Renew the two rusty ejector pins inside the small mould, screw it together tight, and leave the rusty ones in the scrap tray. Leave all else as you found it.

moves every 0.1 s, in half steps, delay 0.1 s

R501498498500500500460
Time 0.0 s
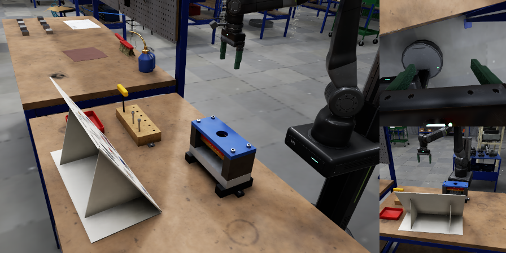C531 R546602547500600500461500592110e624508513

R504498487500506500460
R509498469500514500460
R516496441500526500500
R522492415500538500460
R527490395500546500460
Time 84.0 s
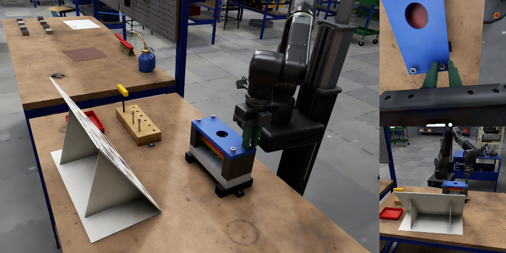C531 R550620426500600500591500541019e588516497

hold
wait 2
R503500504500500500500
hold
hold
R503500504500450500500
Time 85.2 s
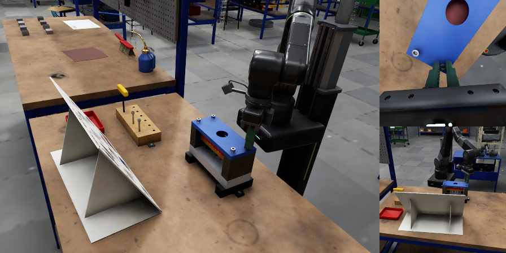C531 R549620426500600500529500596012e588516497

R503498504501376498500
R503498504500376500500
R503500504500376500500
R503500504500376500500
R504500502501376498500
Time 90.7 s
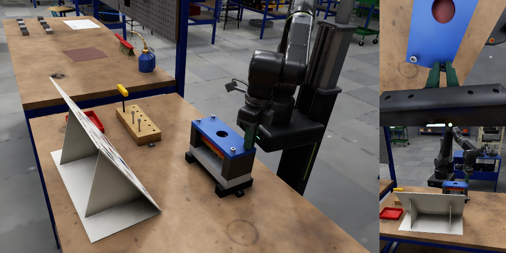C531 R549620426500600500550500587012e588516497

R503498504501376498500
R503498504501376498500
R503498504500376500500
R504498502500376500500
R504498502501376498500
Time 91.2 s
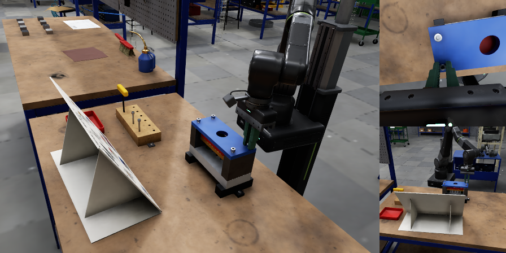C531 R549620426499600500443500583012e588516497

R504498502501376498500
R503498504500374500500
R503498504498374499500
R503498504498376499500
R503498504500376500500
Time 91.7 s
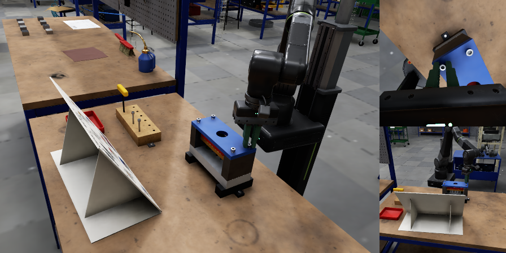C531 R549620426500600500404500473012e588516498

R503498504500376500500
R503498504500376500500
R503498504500376500500
R503498504500376500500
R503498504500376500500
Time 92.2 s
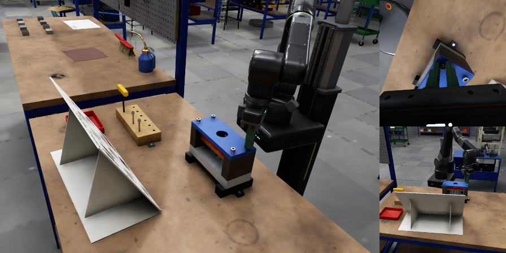C531 R549620426500600500482500402012e588516497

R503498504500376500500
R503498504500384500510
R503498504500426500508
hold
R504498502500494500500
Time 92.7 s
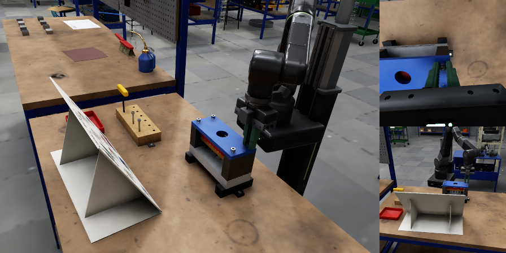C531 R550620426500600500556500417021e588516498

R501498503500506500500
R499498502500550500500
R499498502500596500500
R501498503500618500500
R501500503500620500500
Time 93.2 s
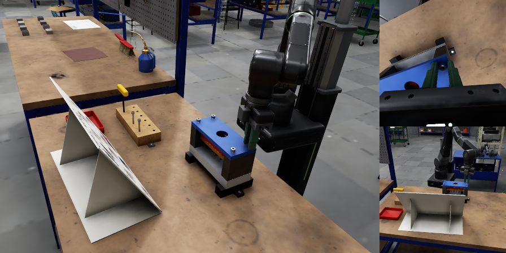C531 R550620426500600500513500401020e588516497

R501500503500622500500
R501498503500622500500
R501498503500622500500
R499498502500622500500
R499500502500622500500
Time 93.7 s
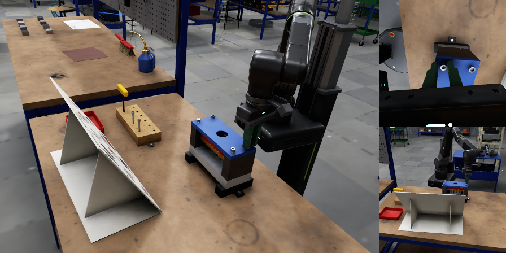C531 R550620426500600500411500454020e588516497

R501498503500622500500
R501498503500622500500
R501498503500622500500
R501500503500622500500
R501500503500622500500
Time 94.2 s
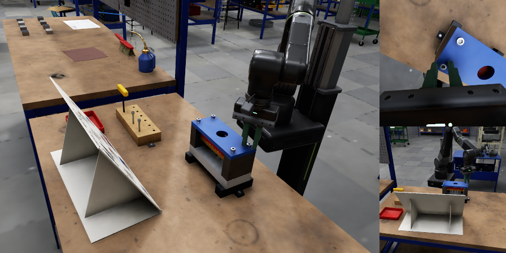C531 R550620426500600500414500551020e588516497

R501498503500622500500
R499498502500622500500
R499498502500622500500
R501500503500622500500
R501500503500622500500
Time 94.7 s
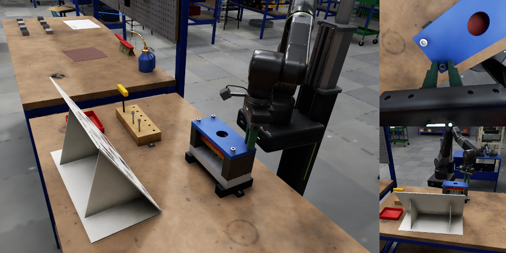C531 R550620426500600500508500600020e588516497

R501498503500622500500
R499498502500624500500
R501498503500614500489
R501498503500572500500
R501498503499528502500
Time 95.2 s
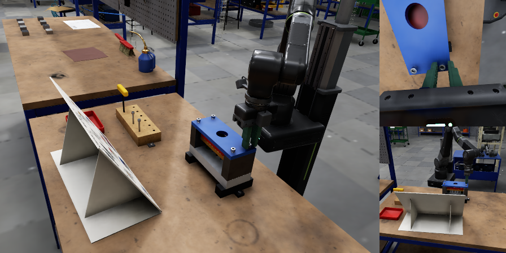C531 R550620426501600500592499538020e588516497

hold
hold
hold
hold
R503500504500498500490
hold
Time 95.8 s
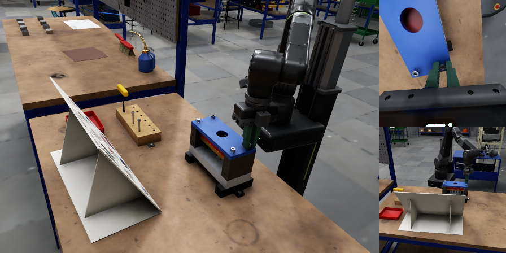C531 R549620426500600500593500536012e588516498

hold
hold
hold
R504498502500450500500
R504498502500400500500
R504498502500378500500
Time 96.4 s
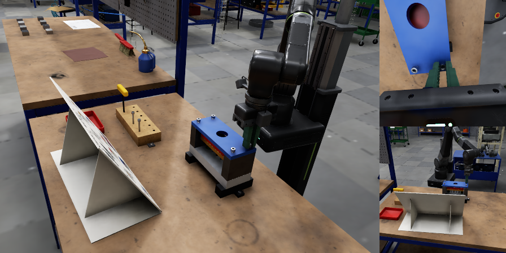C531 R549620426500600500582500557012e588516497

R503498504501376498500
R503498504501376498500
R503498504500376500500
R503496504500376500500
R503496504501376498500
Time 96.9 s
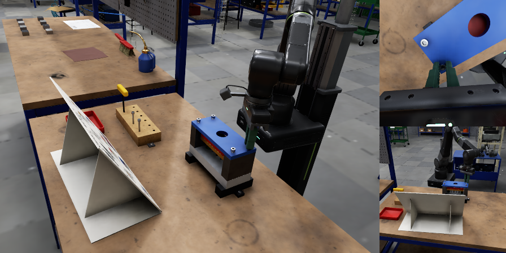C531 R549620426500600500473500596012e588516498

R503496504501376498500
R503496504500376500500
R503496504500376500500
R503496504500376500500
R503496504500376500500
